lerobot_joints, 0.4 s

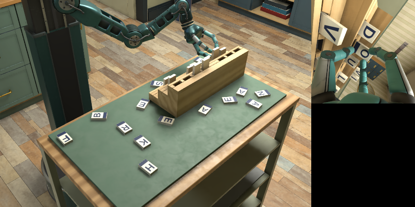R joints -70 45 78 -28 -107 53, 449 487 994, 94 6 -34, 34 2 94, 38, tips 0 -34 152, 22 12 155, -20 12 154. Torso joints 610. Base. Camera 1337 -547 1776, -60 49 -63, 63 78 0
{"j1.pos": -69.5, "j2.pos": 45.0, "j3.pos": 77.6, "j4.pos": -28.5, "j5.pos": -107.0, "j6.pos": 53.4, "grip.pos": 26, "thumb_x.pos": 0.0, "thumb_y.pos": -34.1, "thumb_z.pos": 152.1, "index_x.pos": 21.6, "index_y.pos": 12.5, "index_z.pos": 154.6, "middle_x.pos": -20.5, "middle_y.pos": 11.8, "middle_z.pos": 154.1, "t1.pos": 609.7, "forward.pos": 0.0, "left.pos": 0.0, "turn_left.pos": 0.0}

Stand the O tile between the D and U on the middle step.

{"j1.pos": -69.4, "j2.pos": 44.3, "j3.pos": 78.2, "j4.pos": -27.9, "j5.pos": -106.4, "j6.pos": 54.0, "grip.pos": 16, "thumb_x.pos": 0.0, "thumb_y.pos": -34.3, "thumb_z.pos": 152.1, "index_x.pos": 11.5, "index_y.pos": 6.2, "index_z.pos": 150.6, "middle_x.pos": -9.7, "middle_y.pos": 5.9, "middle_z.pos": 149.6, "t1.pos": 609.7, "forward.pos": -0.2, "left.pos": 0.0, "turn_left.pos": 0.0}
